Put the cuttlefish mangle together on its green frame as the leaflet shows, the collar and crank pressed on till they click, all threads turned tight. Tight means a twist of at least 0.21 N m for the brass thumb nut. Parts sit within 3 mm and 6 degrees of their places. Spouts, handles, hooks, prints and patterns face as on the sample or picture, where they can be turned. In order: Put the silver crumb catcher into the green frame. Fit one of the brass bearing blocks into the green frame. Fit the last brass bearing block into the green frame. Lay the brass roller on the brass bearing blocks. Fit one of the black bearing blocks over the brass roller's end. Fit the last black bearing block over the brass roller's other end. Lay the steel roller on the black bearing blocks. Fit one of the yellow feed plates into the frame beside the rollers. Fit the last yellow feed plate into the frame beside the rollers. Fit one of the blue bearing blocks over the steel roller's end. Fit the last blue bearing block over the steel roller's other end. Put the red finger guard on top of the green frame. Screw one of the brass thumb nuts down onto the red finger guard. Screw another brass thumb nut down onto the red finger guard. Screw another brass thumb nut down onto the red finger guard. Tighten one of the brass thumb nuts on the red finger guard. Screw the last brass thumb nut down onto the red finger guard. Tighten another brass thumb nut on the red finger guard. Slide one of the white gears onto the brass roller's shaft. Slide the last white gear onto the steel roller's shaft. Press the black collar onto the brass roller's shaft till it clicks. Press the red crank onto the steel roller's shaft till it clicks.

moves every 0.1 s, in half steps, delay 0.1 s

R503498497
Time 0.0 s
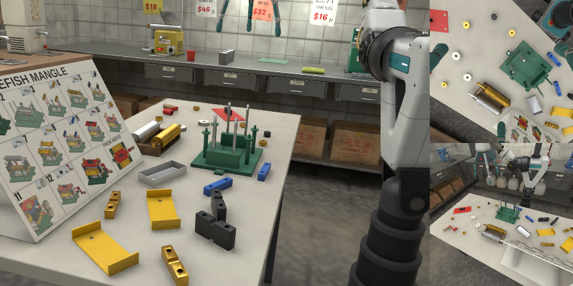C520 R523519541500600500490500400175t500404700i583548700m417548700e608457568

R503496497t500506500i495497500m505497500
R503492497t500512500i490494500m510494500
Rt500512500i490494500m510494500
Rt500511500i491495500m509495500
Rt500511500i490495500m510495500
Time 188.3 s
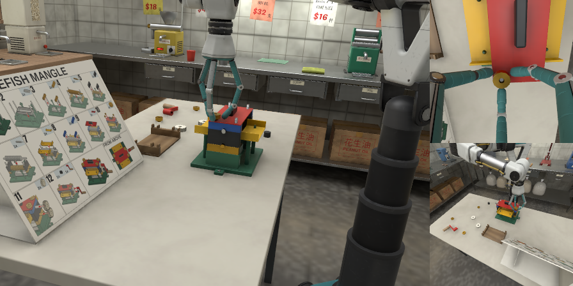C520 R501571487501600500581499441032t500478699i520511699m481512699e517476571

R503498497500366503500t500499500
R503498497500366503500
R504498498500366500500
R503498500500366500500
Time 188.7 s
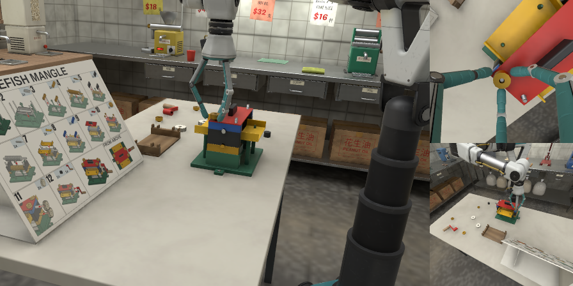C520 R501571486500600500598500520033t500477699i520511699m480511699e517476571

R503498500500366500500
R503498497500374500500e500502500
R503498497500412500500
R503498497500456500500
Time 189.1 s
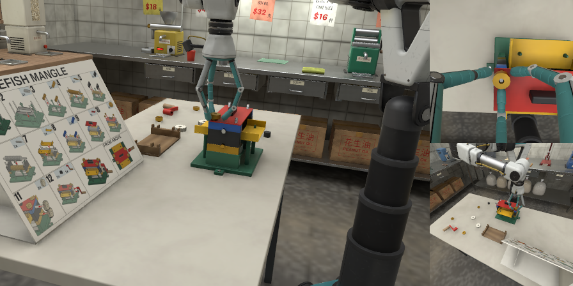C520 R501571487500600500554500584033t500477699i520511699m480511699e517477571

hold
hold
hold
R503498500500502500500t500502500i498499500m502499500
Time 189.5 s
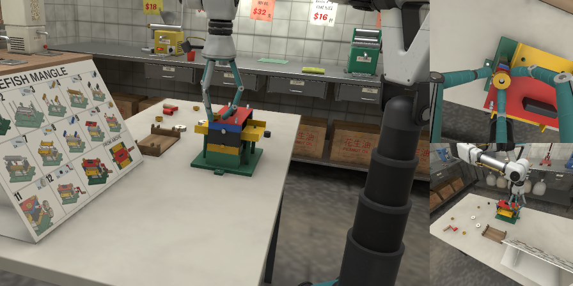C520 R501571487500600500545500589033t500477699i520511699m480511699e517477571

R503496500500506500500t500504500i496498500m504498500
R503496500500512500500t500504500i496498500m504498500
R503496497501518501500t500504500i496498500m504498500
R503498497501534501500t500501500i499500500m501499500
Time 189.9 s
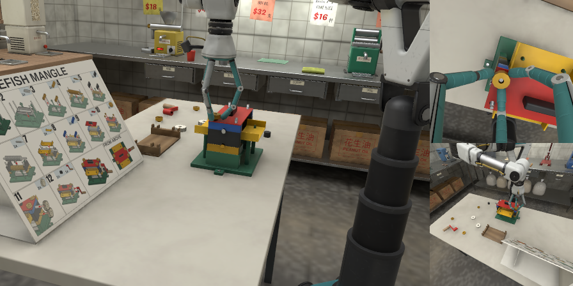C520 R501571487500600500550500586025t500481699i516509700m484510700e517477571

R503498497500554500500t500507498i491495497m509494497
R501498499500582500500t500513495i482490493m517489493
R501498499500606500500t500516494i477488490m522486490
R501498499501622501500m521486491e502494504
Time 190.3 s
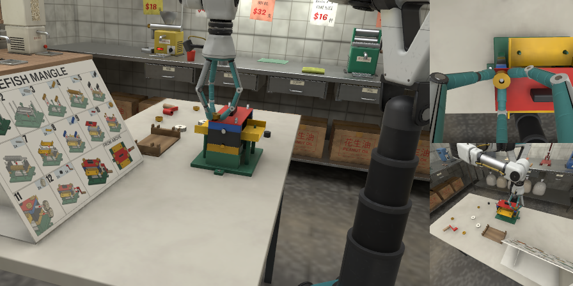C520 R501571487501600500583500556022t500483698i515508699m485510699e517477571

R503498500501626501500i478489491
R503496500500628500500
R503498500500628500500
R503498500500628500500e502496504
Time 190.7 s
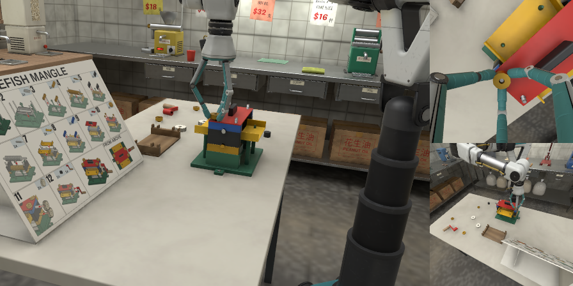C520 R501571487501600500598499481021t500484698i515508699m485510699e517476571

R504498498501628501500
R504496498501628501500
R501498499500628500500i477490491
R501498499500628500500e501494501
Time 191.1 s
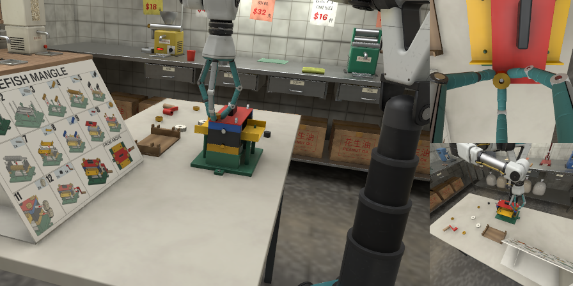C520 R501571487500600500555500417021t500483698i515508699m485510699e517475571

R501498499500622500500
R503496497500584500500
R501496499500542500500t500516495i474488490m523484490
Rt500517494i474488489m524484489
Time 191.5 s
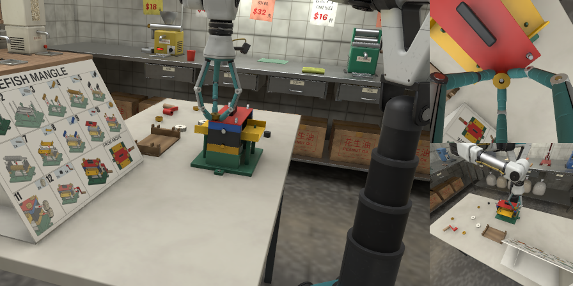C520 R501571487500600500502500400021t500483698i515508699m485509699e517474571

hold
hold
R501498499500494500500t500513496i480491492m518488492
R501498499500486500500t500504499i493497498m506496498
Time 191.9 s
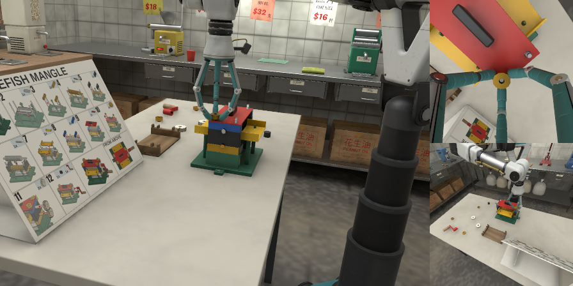C520 R501571487500600500502500400021t500483698i515509699m485509699e517474571

R501496499500468500500t500499500i501500500m499500500
R501496499501446501500t500499500i501500500m499501500
R501498499501412501500t500499500i501500500m499501500
R504498498500382500500t500498500i501500500m498502500e502504507
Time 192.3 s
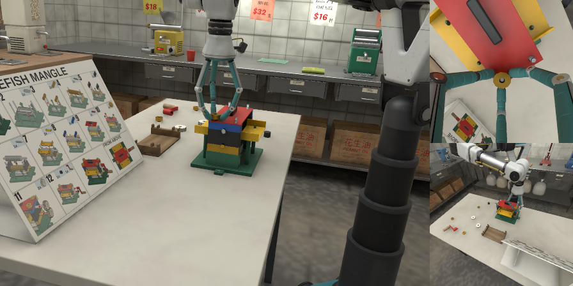C520 R501571487500600500532500405026t500481699i517511699m483510699e517475571

R504498498500364500500
R503498500500358500500i501500500m499501500
R503498497500356500500
R503498497500356500500i501501500m499500500e500506503
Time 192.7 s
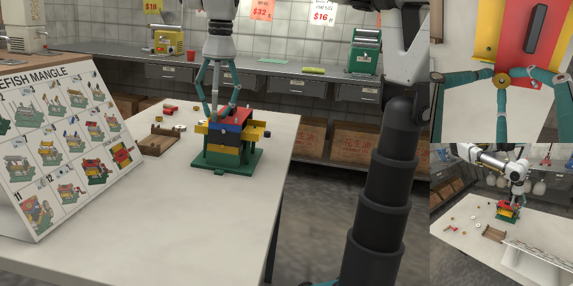C520 R501571487500600500593500462029t500479699i518510699m482511699e517476571

R504498498500356500500t500499500i501501500
R504498498499356501500t500498501i501501500m498501500
R504498498500356500500t500498501
R503498497500356500500m499500500e502504507
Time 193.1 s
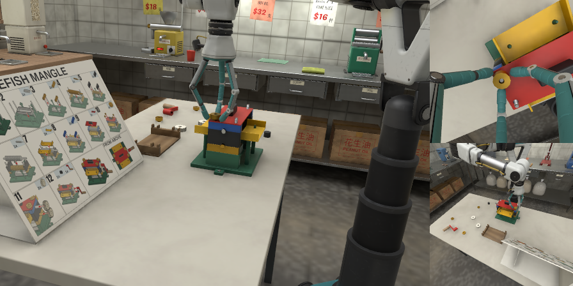C520 R501571487500600500587500549033t500478699i520511699m480512699e517477571

R503498497500358500500t500499500i501500500
R503498497500358500500
R504496498500356500500e502504507
R503496500500356500500
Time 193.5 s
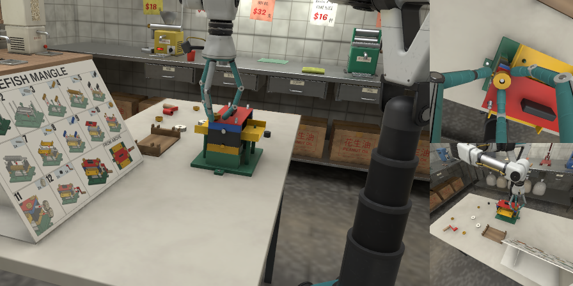C520 R501571486500600500518500598034t500477699i520511700m480512699e517478571

R503498500500356500500
R504498498500366500500e502506507
R503498500500406500500
hold
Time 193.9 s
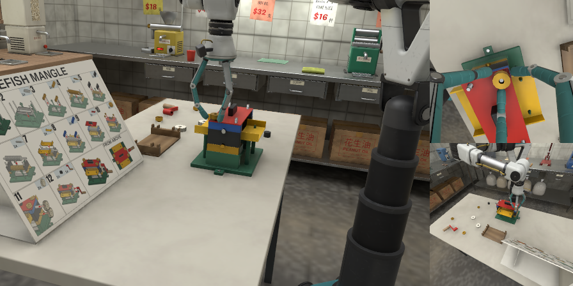C520 R502571487500600500442500581034t500477699i520511700m480512699e517478571

R501498499500486500500
hold
hold
R504498498500502500500t500502500i497499500m502499500
R504498498500506500500t500505500i495498500m504498500
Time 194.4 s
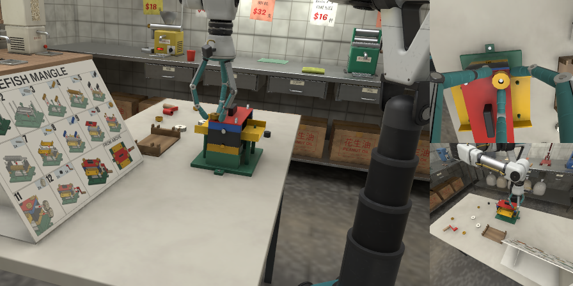C520 R501571487500600500437500577034t500477699i520511700m480512699e517478571

R504498498500512500500
R504498498500518500500t500505500i496497500m504498500
R501498499500534500500t500504500i500499500m504498500
R501498499500554500500t500507498i490494497m509495497
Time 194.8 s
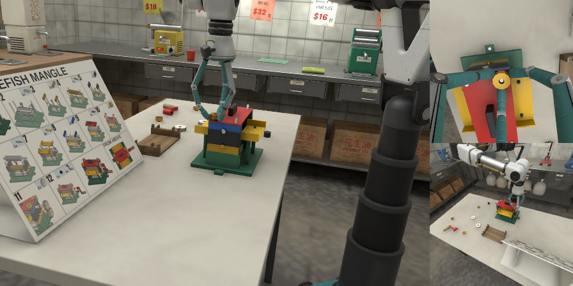C520 R502571487500600500443500582025t500482700i517509700m483510700e517478571

R501498499500580500500t500514495i480490492m518488493e502496504
R501498499501602501500m517488493
R501496499501616501500
R503496497501622501500
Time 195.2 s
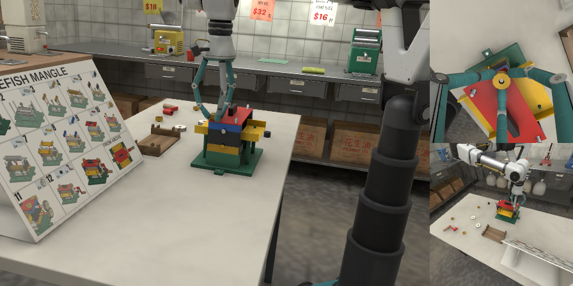C520 R501571487500600500491500600022t500483699i515508699m485510699e517478571

R503496500499624501500e503494506
R503498500499622501500
R503496500500622500500
R501496499500622500500
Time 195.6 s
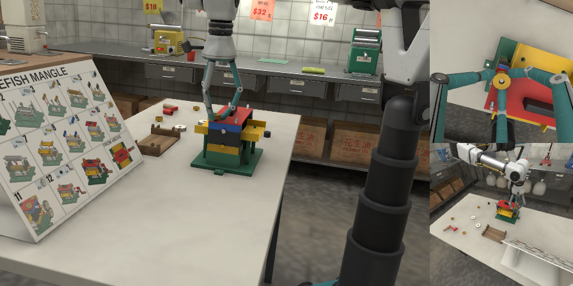C520 R501571487500600500562500579022t500483699i516508699m485510699e517477571

R501498499500624500500i481493493m515488493
R501498499500622500500t500513495i479493492m516486492e501492501
R503496500500614500500t500515494i475492490m518483491
R503496500500602500500t500517493i472491489m519481490
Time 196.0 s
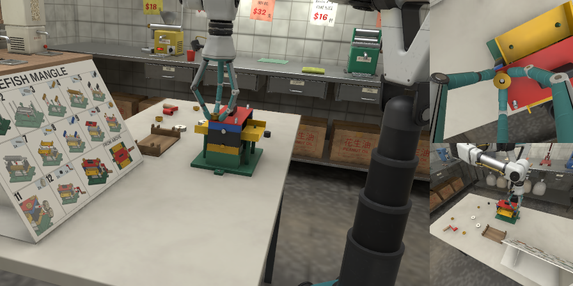C520 R501571487500600500599500515022t500484699i517507699m487512699e517476571

R503496500500586500500t500518494i470492489m519478490
R503496497500568500500i470496489m518475489
R503496497500542500500i470500490m516472489
Ri469501490m515471489
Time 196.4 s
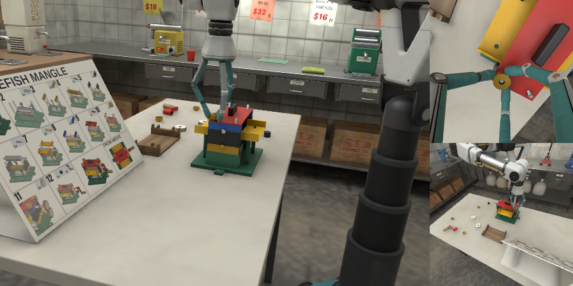C520 R501571487500600500594500466021t500484698i516502698m489515699e517476571

Ri469502490m515470489
Ri468503490m514469489
Ri468504490m514468489
Rt501522492i463501487m520464485
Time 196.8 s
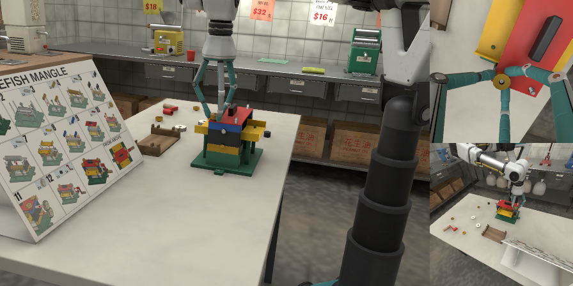C520 R501571487500600500592500461021t500484698i516504699m488514699e517476571

R501496496500504500500t501534485i449492475m535457473
R501496496500506500500t501536483i447491473m538455470
R501496496500508500500t501536483i447492473m538454469
R503496494501510501500t501536483i447493473m536453470
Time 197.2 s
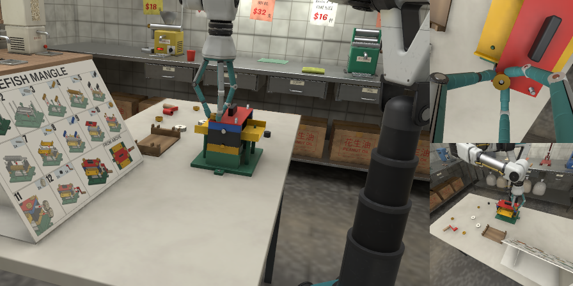C520 R501571487500600500591499460020t500485697i515503698m488514699e517476571

R503496494501514501500
R503496494500518500500t501536484i446495473m535452470
R503496494500522500500t501536484m534451470
R503496494500524500500t501536483i446496473m534450469
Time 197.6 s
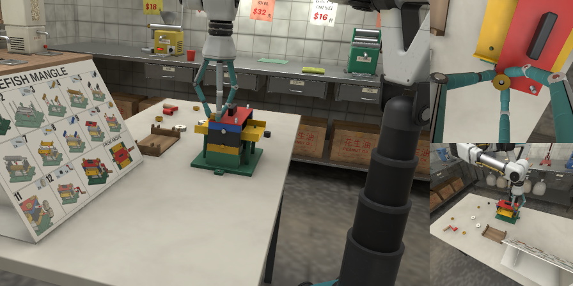C520 R501571487500600500588500452020t500485697i515503698m488514699e517476571

R503496494499522501500t501536484i446497474m534449469
R503496494499520501500t501536484i446498474
R503496494500518500500t501535484i445499473
R503496494500518500500t501535484
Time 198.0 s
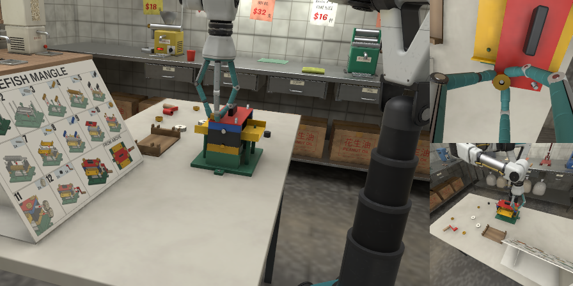C520 R501571487500600500581500441020t500485697i515503698m488515698e517476571

R503496494500518500500t501535484
R503496494500518500500t501535484
R503496494501516501500t501535484
R503496494501516501500t501535484
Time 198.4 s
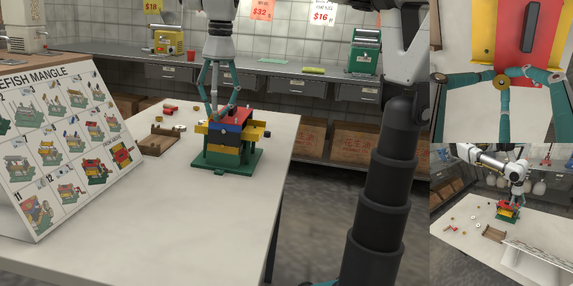C520 R501571487501600500575499433020t500485697i515503698m489515698e517476571

R503496494499514501500t501535484
R501496496499514501500t501535484i444499473
R501496496500514500500t502535484
R503496494500514500500t502535484
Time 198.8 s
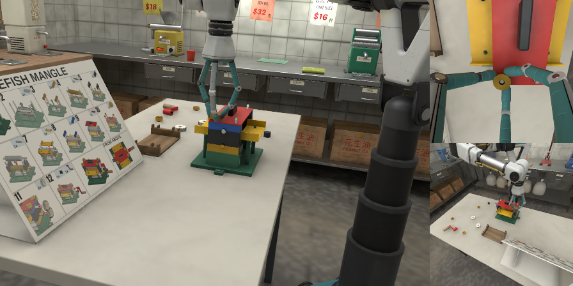C520 R501572487500600500569500428020t500485697i516502698m490516698e517476571

R503496494500514500500t502535484
R503494494500512500500t502535484i443500472
R504494496500512500500t502535484m530447470
R504496496500512500500t502535484
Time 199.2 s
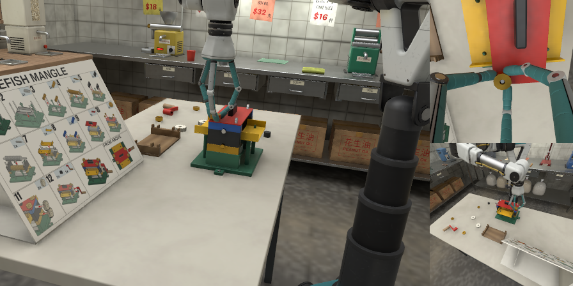C520 R501572487500600500564500423020t500485697i516501698m492517698e517476571

Rt502535484
Rt502535485i442501472
Rt502535485
Rt502535485
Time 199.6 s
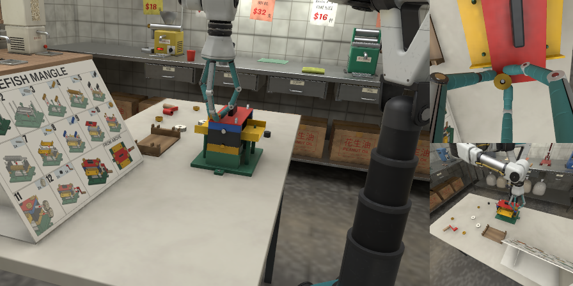C520 R501572487500600500560500420020t500485697i517500698m493517697e517476571

Rt502535484
Rt502527489i456498480m526458479
R498494493499500501500t501509497i486499496m510488496
R498492493t500499500i502501500m501500500
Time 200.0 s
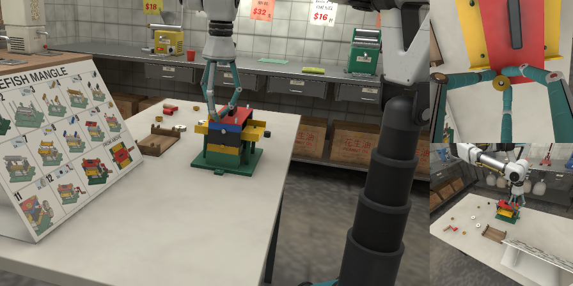C520 R502572487501600500560500420020t500485697i514499698m491517698e517476571

Rt500499500m500501500
Rt500499500i501502500m499501500
R501488496t500499500i500502500m498501500
R503482497t500495500i503506500m493501500e503490506
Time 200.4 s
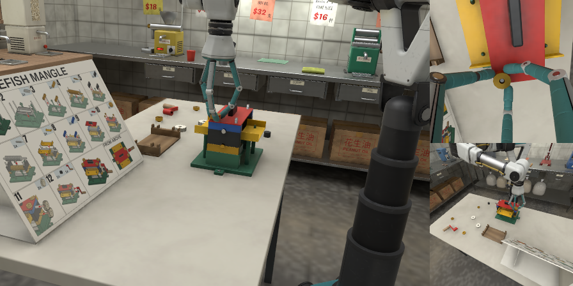C520 R501571487500600500560500420027t500481698i520500698m491519698e517476571

R504476498t500491501i506511501m489498501e505484507
R503472500t500491501i506512500m489496501
R503472500t500497501i502508501m493496501
R503476500m496498500
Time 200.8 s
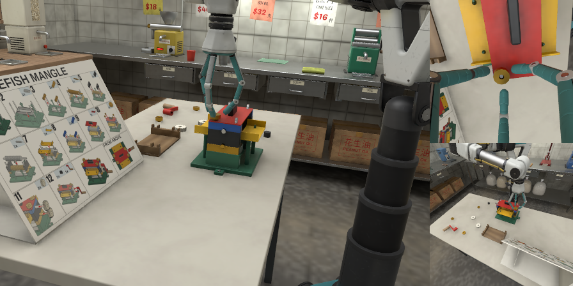C520 R501567487500600500560500420042t500472699i525513699m479515699e518473571

Rm498499500
Ri499500500
Rt500499500
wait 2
R501496499t500502499i496498499m503498499
Rt500509498i488493497m511493497
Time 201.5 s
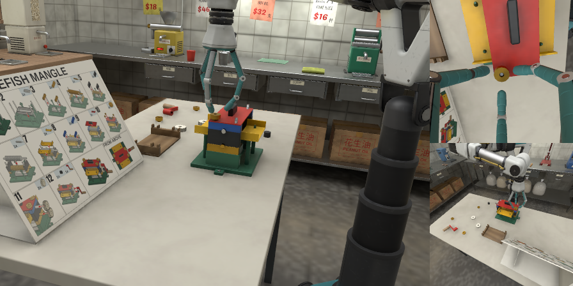C520 R501565487500600500560500420042t500472699i524514700m477514699e518472572

Rt500501500i498499500m502498500
R504494498t500507499i491495498m509494498
R506486500t500496502i506504502m494503502
R506478505500496500500
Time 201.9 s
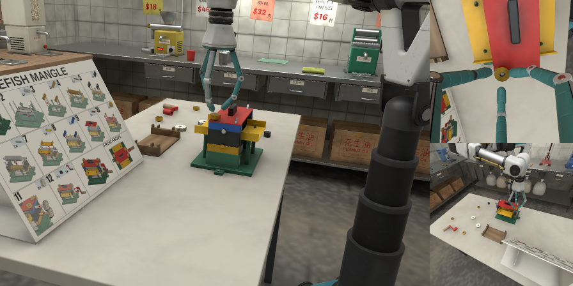C520 R501565487500600500560500420024t500479698i515509698m485508697e518472572

R512472528500486500500
R519474556500472500500
R530482591500456500500i501500500
R537492619500444500500
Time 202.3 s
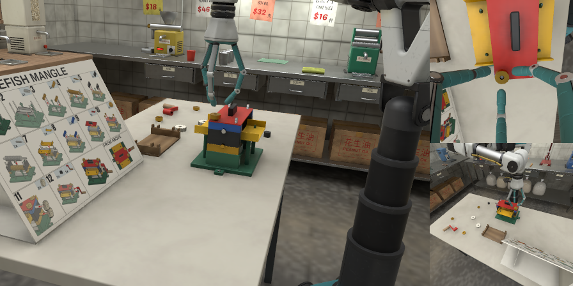C520 R503560493500600500568500427038t500474700i522513700m478513700e522471581

R543506636501436501500
R544516641503430500500e587528627
R545530640503428500500e600532625
R545540637501428499500e608538613
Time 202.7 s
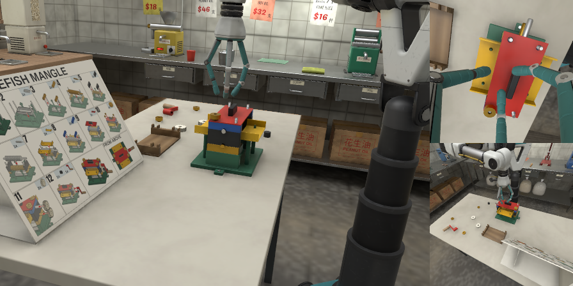C520 R510562517500600500592500460039t500474700i523513700m478513700e537475604

R545548634501430499500e617544609
R543552633501430499500
R543556633503428500500
R543558633501428501500
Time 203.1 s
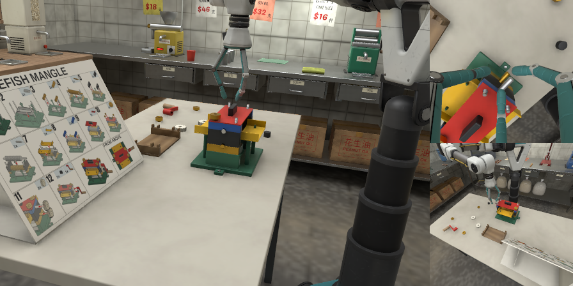C520 R517571542500600500600500502039t500474700i523513700m478513700e558483622

R545556631501428501500
R542556631500430500500
R542554629501432499500e642534541
R537552622503436500500e627532528
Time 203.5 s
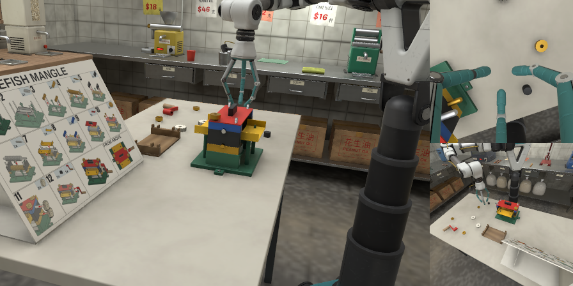C520 R524582566500600499589500545039t500474700i523513700m478513700e584490633

R532554598501446501500e597518516
R524556568501460501500e563510509
R514548538501478501500
R506536517
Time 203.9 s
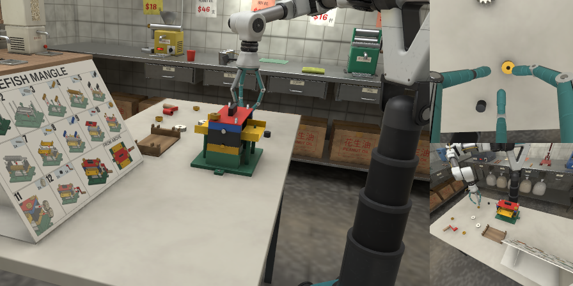C520 R529592584500600500572500570039t500474700i523513700m478513700e597493635

R503518503
R501506499500498500500
hold
hold
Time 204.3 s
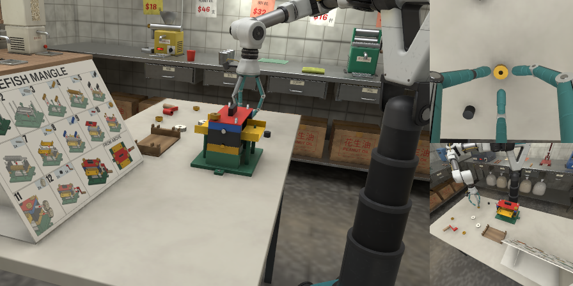C520 R530596585500600500570500572039t500474700i523513700m478513700e597493635

hold
R503506497501492499500
R503516497501484499500
R503530497500480500500
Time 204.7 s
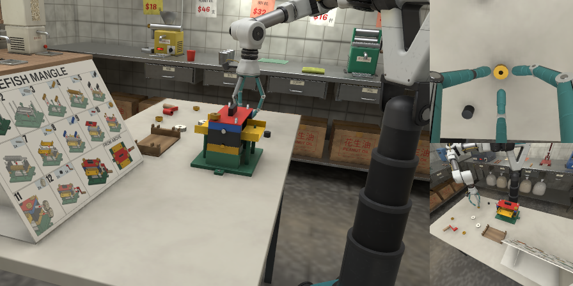C520 R530597585501600500566499575039t500474700i523513700m478513700e595492635

R501536499500482500500
R501534499
R501526499
R503514497
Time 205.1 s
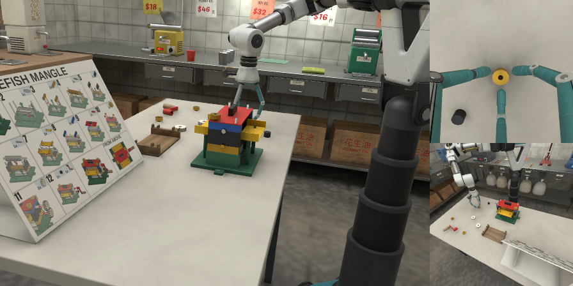C520 R530604585501600500560499580039t500474700i523513700m478513700e592492635

R503506497
hold
hold
hold
R501498499t500504500i497498500m502499500
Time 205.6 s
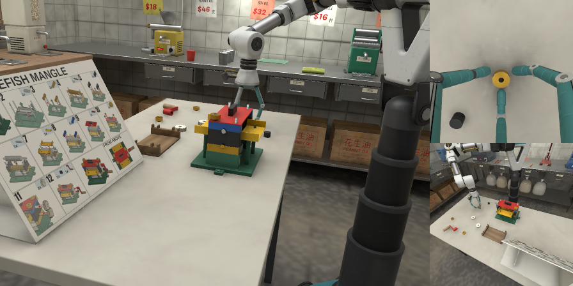C520 R530605585501600500560499580039t500474700i523513700m478513700e591492634

R501500499t500506500i495497500m504498500
Rt500506500i495497500m504498500
Rt500506500i495497500m504498500
Rt500506500i495497500m504497500
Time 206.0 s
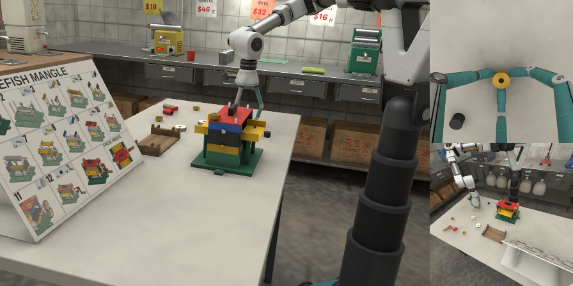C520 R530605585501600500560499580026t500481700i517510700m482510699e591492634

Rt500502500i495497500m504497500
Rt500505498i494497498m505497498
R503496497t500513495i485491493m515492494
R503488497501498501500t500521492i476486489m524487490
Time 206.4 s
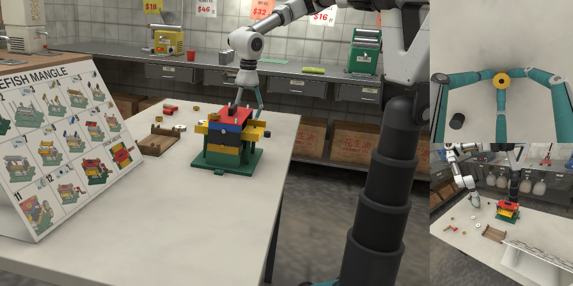C520 R530605585501600500560499580023t500484699i515509700m484510699e591492634

R503474494501492501500t500521492i474484488m526485489
R501454479500468500500
R498438458500438500500m526484488
R498428435500404500500
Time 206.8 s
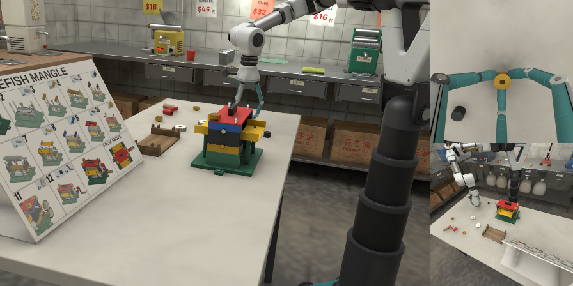C520 R530598582500600501546499589021t500485699i515509699m484510699e591491635

R497424421500380500500
R497424415499368499500
R495426414500364497500
R497426412500364497500
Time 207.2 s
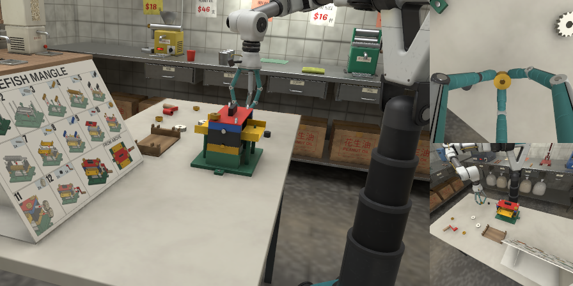C520 R529585567500600500470500595021t500485699i515509699m484510699e583489633

R497426412500364500500
R497426412500364500500
R497426412499364499500
R495430411500364497500e421482468
